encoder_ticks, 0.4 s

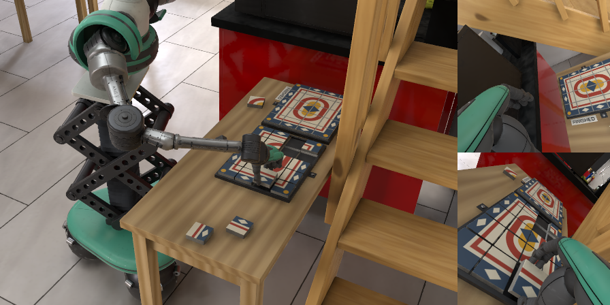R joints 54 61 -47 75 112 -69 -74, 541 -329 49, 5 12 -99, 33 94 13, 51, tips 15 13 124, 23 79 126, 6 79 126, -10 43 56, -22 41 51. L joints 85 61 -33 114 72 -107 39, 479 275 382, 0 0 -100, -100 0 0, 96, tips 15 12 123, 21 -106 124, 4 -106 125, -13 -107 122, -28 -104 102. Torso joints 211. Camera 624 -1619 1081, -12 79 -60, 99 15 1
2662,2739,1509,2897,3325,1265,1207,51,15,13,124,23,79,126,6,79,126,-10,43,56,-22,41,51,3010,2738,1673,3349,2871,832,2492,96,15,12,123,21,-106,124,4,-106,125,-13,-107,122,-28,-104,102,211

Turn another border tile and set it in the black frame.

2642,2747,1514,2915,3323,1294,1187,36,16,34,121,23,69,125,6,68,124,-11,42,57,-21,41,51,3010,2739,1673,3349,2871,832,2493,96,15,12,123,21,-106,124,4,-106,125,-13,-107,122,-28,-104,102,211
